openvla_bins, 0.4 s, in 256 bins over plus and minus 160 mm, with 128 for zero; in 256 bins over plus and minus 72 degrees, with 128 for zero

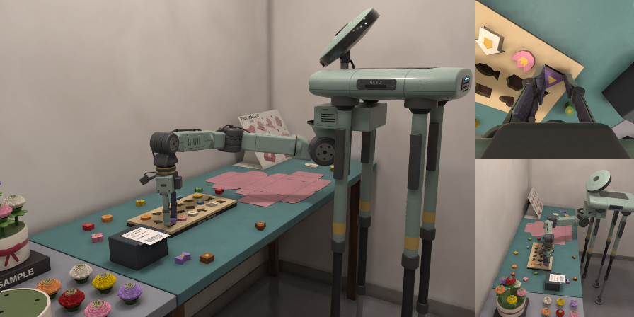R -224 191 1390, 2 98 22, -7 22 -97, 34. Base. Camera 1331, -2 -98 -22

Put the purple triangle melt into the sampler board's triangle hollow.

128 131 128 128 128 128 64 128 128 128
